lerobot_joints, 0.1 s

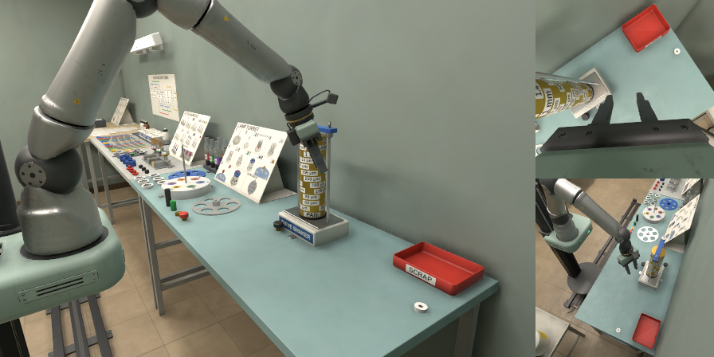R joints 34 28 28 100 -31 37 40, 614 -149 267, 33 -16 -93, -48 -88 -1, 41. Torso joints 579. Base. Camera 44 -810 500, 51 81 -29, 84 -54 -3
{"j1.pos": 33.9, "j2.pos": 28.1, "j3.pos": 27.8, "j4.pos": 100.2, "j5.pos": -31.4, "j6.pos": 36.8, "j7.pos": 39.6, "grip.pos": 38, "t1.pos": 579.1, "forward.pos": 0.0, "left.pos": 0.0, "turn_left.pos": 0.0}

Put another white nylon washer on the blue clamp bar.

{"j1.pos": 34.4, "j2.pos": 31.1, "j3.pos": 24.3, "j4.pos": 98.6, "j5.pos": -33.4, "j6.pos": 37.3, "j7.pos": 46.1, "grip.pos": 38, "t1.pos": 579.0, "forward.pos": 0.0, "left.pos": 0.0, "turn_left.pos": 0.0}
